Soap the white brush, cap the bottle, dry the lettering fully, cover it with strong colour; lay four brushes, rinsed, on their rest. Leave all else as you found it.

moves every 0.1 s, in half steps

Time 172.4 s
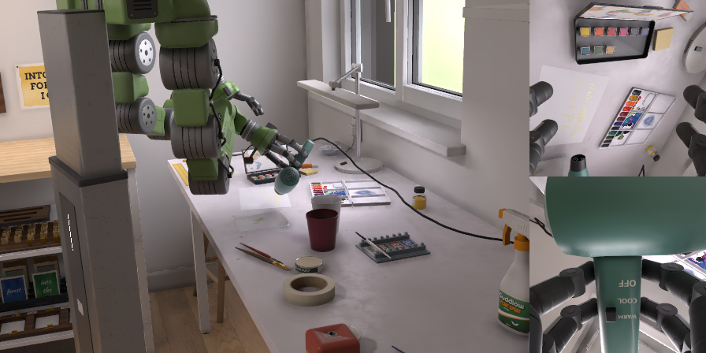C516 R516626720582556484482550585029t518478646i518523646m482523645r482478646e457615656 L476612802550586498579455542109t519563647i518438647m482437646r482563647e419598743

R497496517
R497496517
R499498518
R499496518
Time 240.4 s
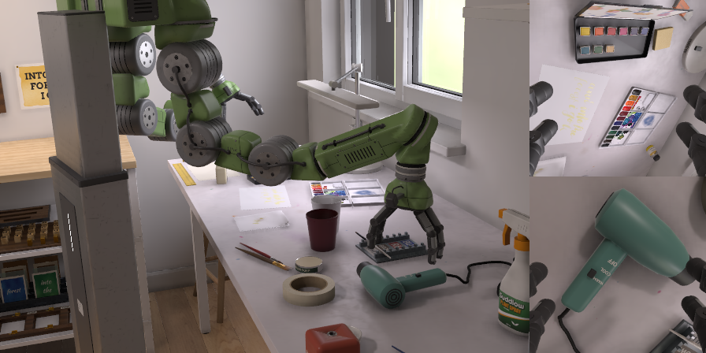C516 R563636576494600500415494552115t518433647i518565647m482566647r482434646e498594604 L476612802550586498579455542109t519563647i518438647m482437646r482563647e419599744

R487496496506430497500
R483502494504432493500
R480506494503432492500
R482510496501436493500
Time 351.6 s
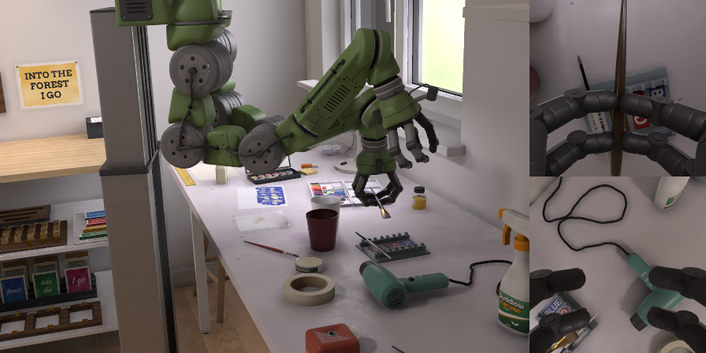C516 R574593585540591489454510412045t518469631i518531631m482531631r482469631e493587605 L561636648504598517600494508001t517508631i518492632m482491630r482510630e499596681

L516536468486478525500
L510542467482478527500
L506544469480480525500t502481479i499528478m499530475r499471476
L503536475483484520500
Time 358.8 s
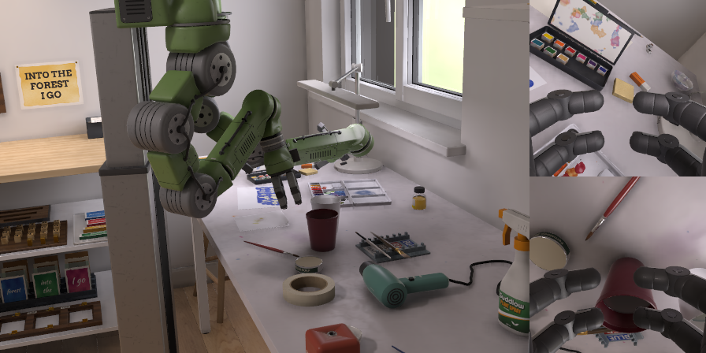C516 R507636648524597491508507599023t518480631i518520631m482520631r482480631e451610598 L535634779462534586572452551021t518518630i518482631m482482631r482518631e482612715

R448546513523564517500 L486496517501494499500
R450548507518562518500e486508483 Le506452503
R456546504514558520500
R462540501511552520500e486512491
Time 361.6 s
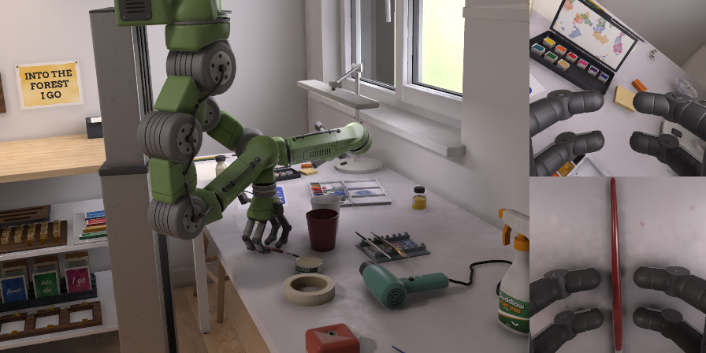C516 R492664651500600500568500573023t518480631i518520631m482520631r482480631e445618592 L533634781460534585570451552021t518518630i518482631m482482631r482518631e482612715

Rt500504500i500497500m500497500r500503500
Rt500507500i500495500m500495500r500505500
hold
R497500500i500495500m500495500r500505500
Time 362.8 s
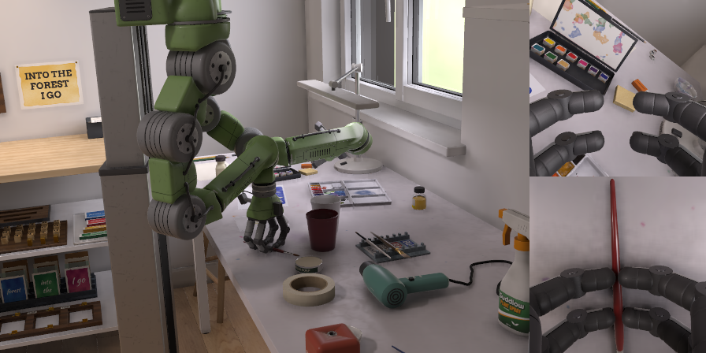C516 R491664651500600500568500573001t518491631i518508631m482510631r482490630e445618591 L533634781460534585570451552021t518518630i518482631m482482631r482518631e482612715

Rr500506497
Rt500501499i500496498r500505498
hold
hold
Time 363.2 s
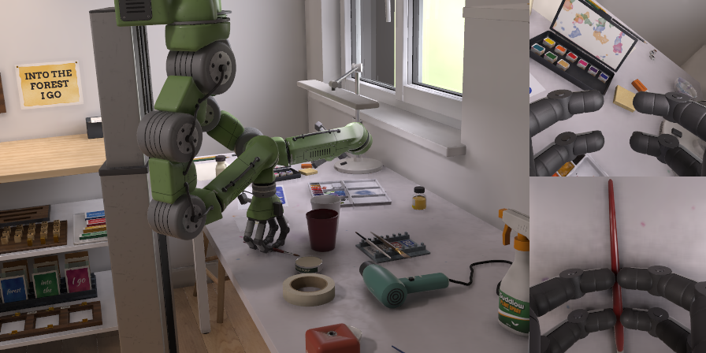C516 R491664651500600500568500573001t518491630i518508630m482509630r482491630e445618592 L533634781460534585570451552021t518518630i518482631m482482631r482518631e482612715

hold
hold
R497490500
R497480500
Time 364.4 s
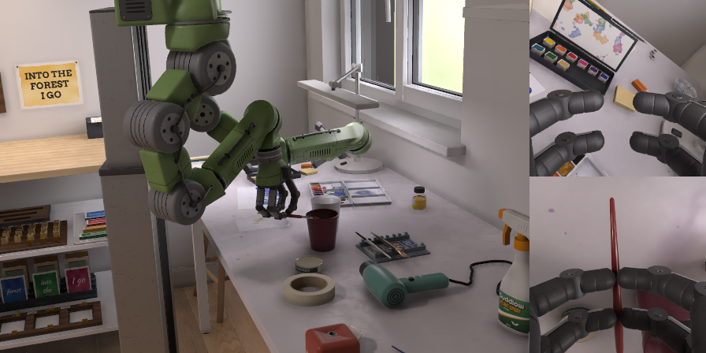C516 R503639647516599502559489580000t518491630i518507630m482509630r482491630e445610596 L533634781460534585570451552021t518518630i518482631m482482631r482518631e482612715

R574428478492468466500t500506497i500489493m500488493r500512493
R574434480485460465500t500506496i500488492m500488492r500513492
R566442487476452467500
R558452493470446470500t500507495i500487491m500486491r500515491e511490509
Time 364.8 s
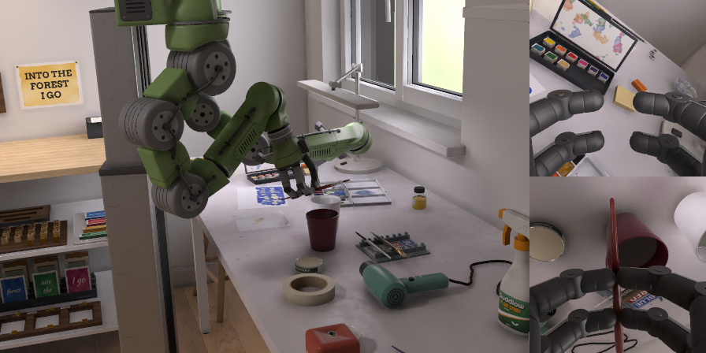C516 R519625643539592500530488595000t518491630i518507630m482509630r482491630e447608600 L533634781460534585570451552021t518518630i518482631m482482631r482518631e482612715

R547464499463442474500
R538472504459444479500t500508495i500486490m500485490r500516490e517500506
R533476507456444482500t500509494i500485489m500484489r500517489
R528480509455446486500
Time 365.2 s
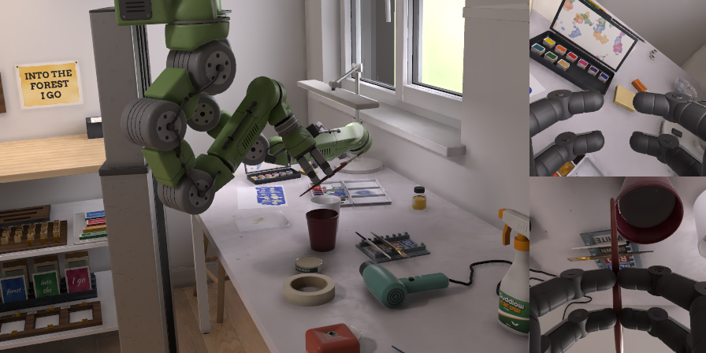C516 R529618643554584494487515598000t518491630i518507630m482509630r482491630e450607601 L533634781460534585570451552021t518518630i518482631m482482631r482518631e482611715

R524484510452446489500i500483488m500482488r500518488e516500507
R521486513451448490500e517504509
R520486514449450491500t500510493i500482487m500481487r500519487e514494506 Le500502500
R517488514446452494500t500511492i500481486m500481486r500520486e513496507
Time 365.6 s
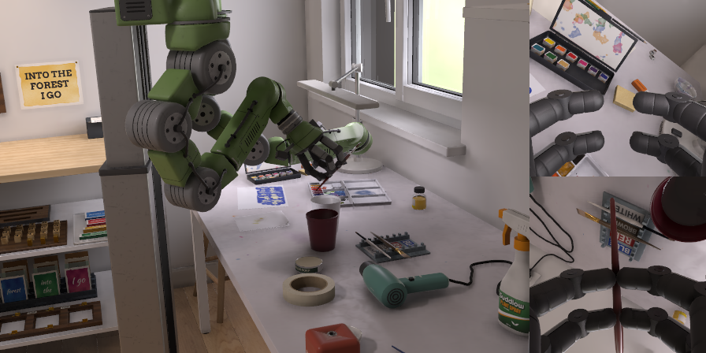C516 R535614645564576487455551573000t518491630i518507630m482509630r482491630e453606603 L533634781460534585570451552021t518518630i518482631m482482631r482518631e482612715

R514492511445452496500e514502509
R514492511445454496500t500512492i500480485m500479485r500522485e508498506 Le500502500
R514492511443454497500e504490501 Le500504500
R511492511442456498500t500513491i500479483m500478484r500523483e504490501 Le500506500
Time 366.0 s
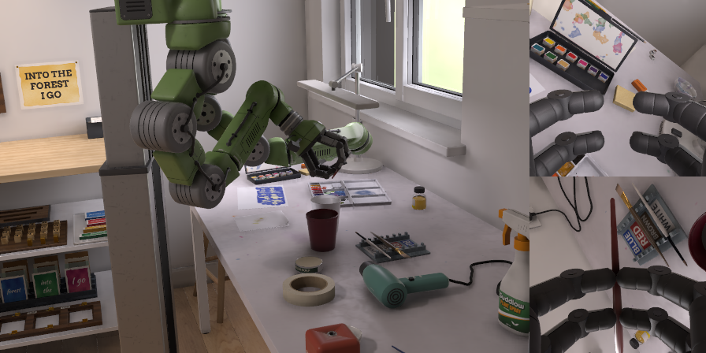C516 R539612648571567480438574526000t518491630i518507630m482509630r482491630e455605604 L533634781460534585570451552021t518518630i518482631m482482631r482518631e482612715

R510492510442458498500e507500504 Le504492501
R508494509441458500500t500514490i500477481m500477482r500524482e506506503
R506494506439460501500e501496496 Le500500500
R503494506439462501500t500514489i500476480m500475481r500525480e500500494
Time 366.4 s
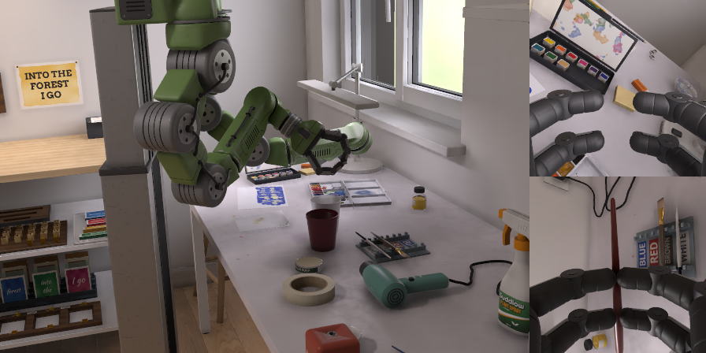C516 R542611650578557475438573472000t518492630i518507630m482509630r482491630e456605604 L533634781460534585570451552021t518518630i518482631m482482631r482518631e482612715

R499498504439462501500 Le504492501
R494500500439462501500t500515488i500475478m500474479r500526479e494508483
R487500496441464500500e492514475 Le503494500
R482502493442466498500t500516488i500474477m500473478r500527478e492518469 Le500492500
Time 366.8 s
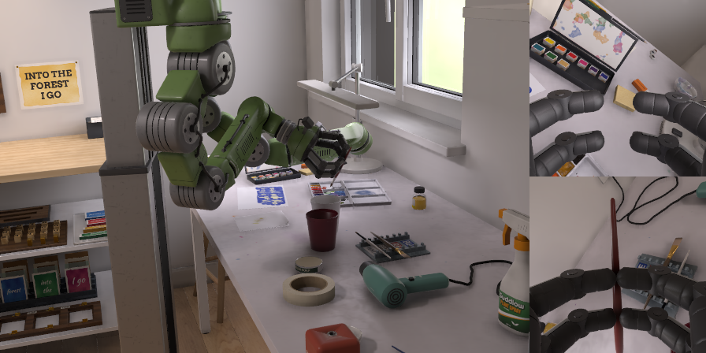C516 R541610650585546474452548427000t518491630i518507630m482509630r482491630e455606601 L533634781460534585570451552021t518518630i518482631m482482631r482518631e482612715

R479504490446470497500e492516463 Le500492500
R477508489451474496500t500517487i500473476m500472477r500528476
R479508490458478497500
R480508491466482497500
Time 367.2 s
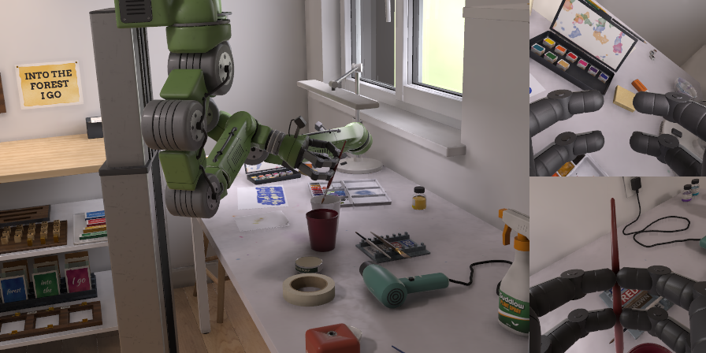C516 R537611648591535477470516406000t518492630i518507630m482509630r482491630e454607592 L533634781460534585570451552021t518518630i518482631m482482631r482518631e482611715

R484514493473488496500
R489524494480492497500
R492538497487496499500
R494552497494498500500
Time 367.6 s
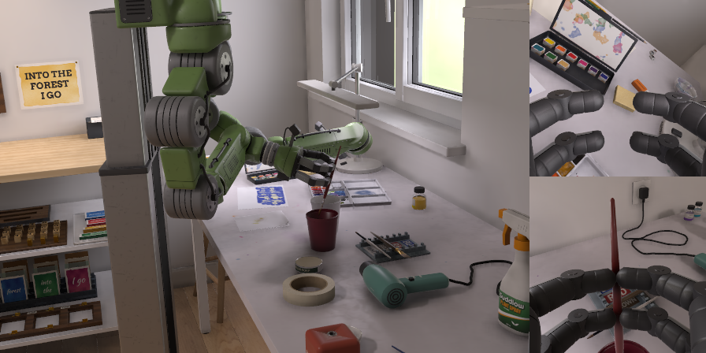C516 R534617647593530478477501403000t518492630i518507630m482509630r482491630e454607587 L533634781460534585570451552021t518518630i518482631m482482631r482518631e482611715

R496560499497498500500
R497558500
R497544500
R497528500
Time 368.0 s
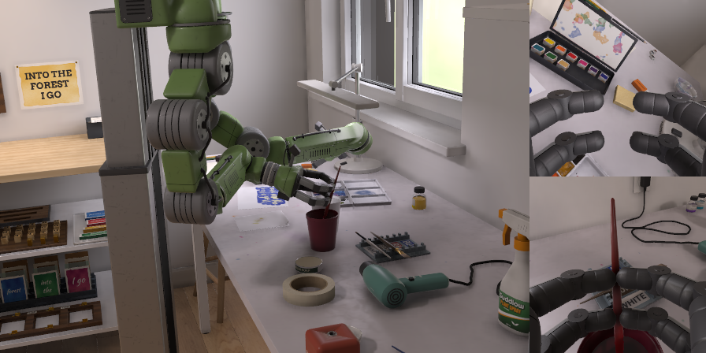C516 R534629647593529479478500403000t518492630i518507630m482509630r482491630e454609587 L533634781460534585570451552021t518518630i518482631m482482631r482518631e482611715

R497514500
hold
hold
hold
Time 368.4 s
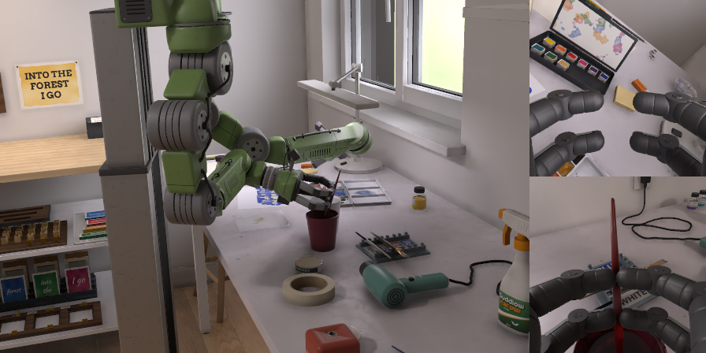C516 R534631647593529479478500402000t518492630i518507630m482509630r482491630e454610586 L533634781460534585570451552021t518518630i518482631m482482631r482518631e482611715

hold
hold
R499500499
hold
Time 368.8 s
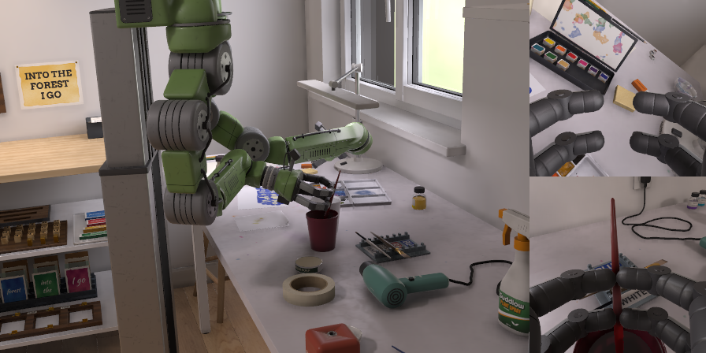C516 R534631647593529479478500402000t518492630i518507630m482509630r482491630e453610586 L533634781460534585570451552021t518518630i518482631m482482631r482518631e482611715

hold
hold
R503498520
R503498534e513522533 Le500498500
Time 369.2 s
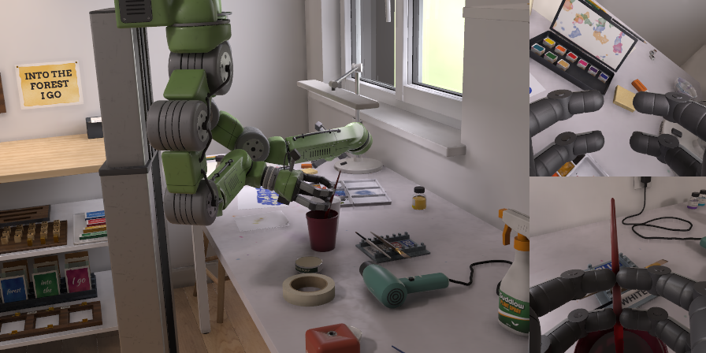C516 R535631648593529479478500402000t518492630i518507630m482509630r482491630e454610588 L533634781460534585570451552021t518518630i518482631m482482631r482518631e482611715

R484498510e510512504
R468498476e503500466 Le500496500
R483500452
R510500451
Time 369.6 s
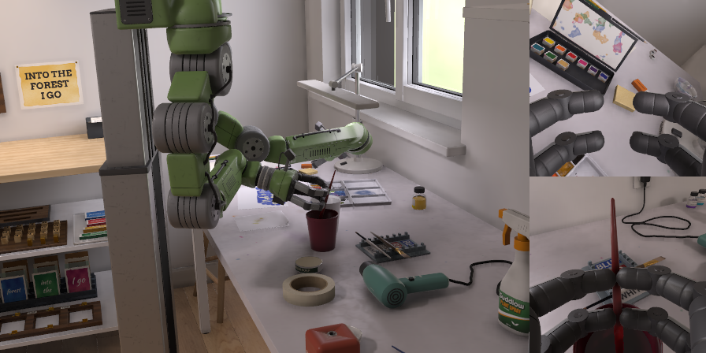C516 R531631646593530479478500402000t518492630i518507630m482509630r482491630e454611584 L533634781460534585570451552021t518518630i518482631m482482631r482518631e482610715

R531498483
R537498523
R514498548
R486500551
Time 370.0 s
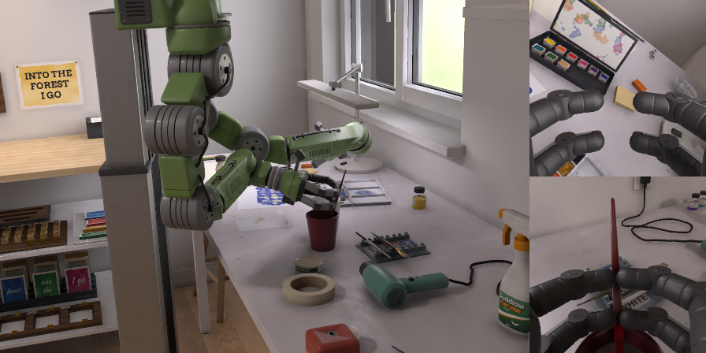C516 R537631648593529479478500403000t518492630i518507630m482509630r482491630e453613588 L533634781460534585570451552021t518518630i518482631m482482631r482518631e482610715

R466500517
R460498474
R482498450
R510500451
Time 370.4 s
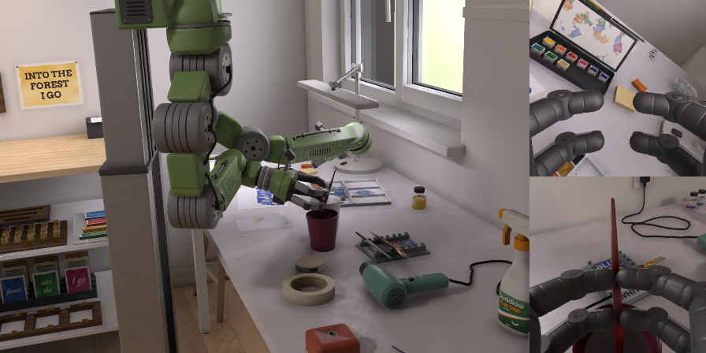C516 R531630646593529479478500402000t518492630i518507630m482509630r482491630e454611584 L533634781460534585570451552021t518518630i518482631m482482631r482518631e482610715

R531500483
R535498524
R514498548
R487498549
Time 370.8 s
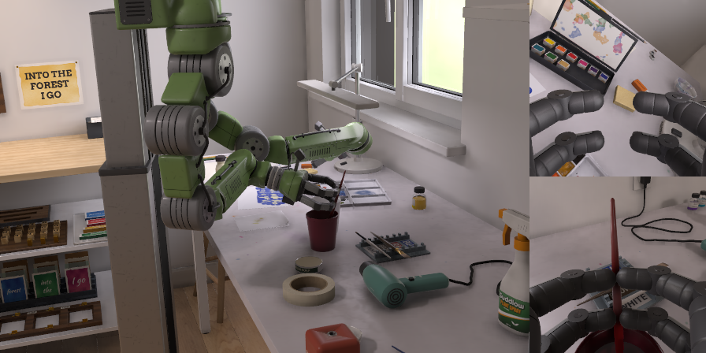C516 R537631648593529479478500403000t518492630i518507630m482509630r482491630e453613588 L533634781460534585570451552021t518518630i518482631m482482631r482518631e482610715

R466498517t501517487i500473475
R459500476
R482500450
R509500449
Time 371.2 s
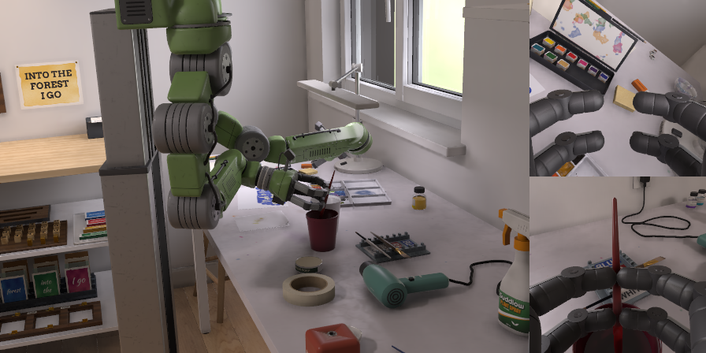C516 R531631646593529479478500402000t519492630i518507630m482508630r482490630e454611584 L533634781460534585570451552021t518518630i518482631m482482631r482518631e482610715

R516500487
R511498525
R506498528
hold
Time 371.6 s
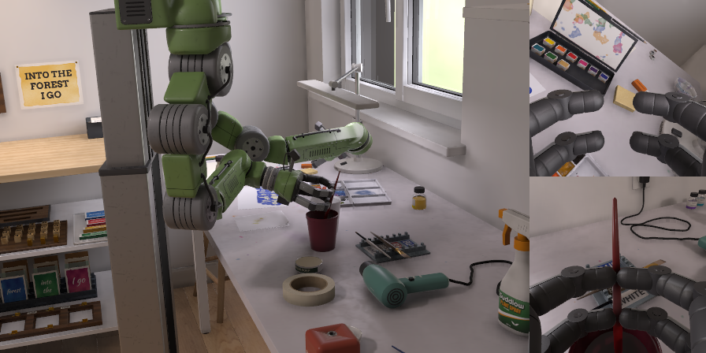C516 R534631646593529479478500402000t520492630i518507630m482508630r482490630e453612586 L533634781460534585570451552021t518518630i518482631m482482631r482518631e482610715

hold
hold
hold
hold
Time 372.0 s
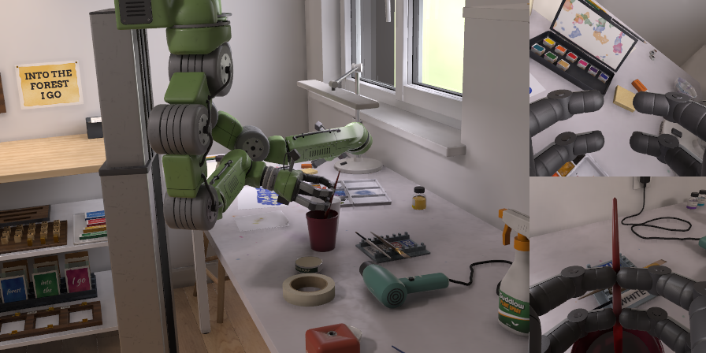C516 R534631646593529479478500402000t520492630i518507630m482508630r482490630e453612586 L533634781460534585570451552021t518518630i518482631m482482631r482518631e482610715

R499490501
R499478501
R497460500e500506503 Le500498500
R499446499
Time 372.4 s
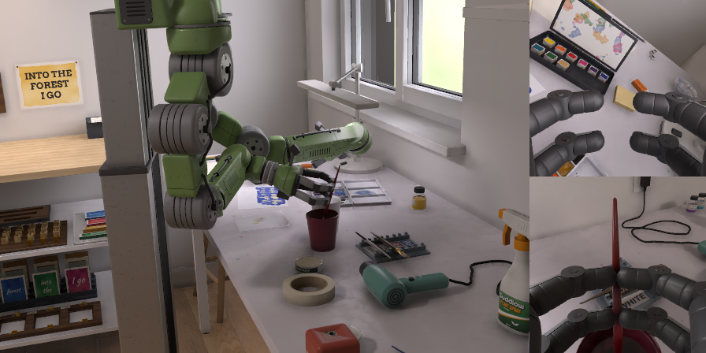C516 R534626647593530479478500402000t520492630i518507630m482508630r482490630e453612586 L533634781460534585570451552021t518518630i518482631m482482631r482518631e482610715

R500440500501502501500
R503442500504504504500
R508456500508506509500
R516470499513512513500
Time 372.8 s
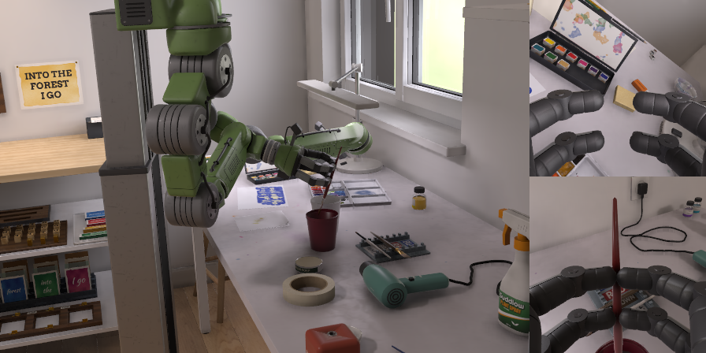C516 R535614647591534478476503403000t520492630i518507630m482508630r482490630e453611590 L533634781460534585570451552021t518518630i518482631m482482631r482518631e482610715

R523484500520518517500
R528496500524524521500
R535506496527530527500i500473474m500473478
R540512492530534533500
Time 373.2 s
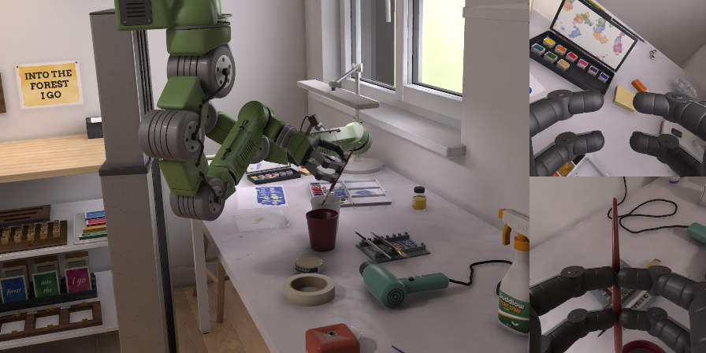C516 R541614646580552470457513410000t520492630i518507630m482508630r482490630e456612604 L533634781460534585570451552021t518518630i518482631m482482631r482518631e482610715

R544520482531540534500
R547532470531544537500
R548542460531544540500
R547550459530542538500
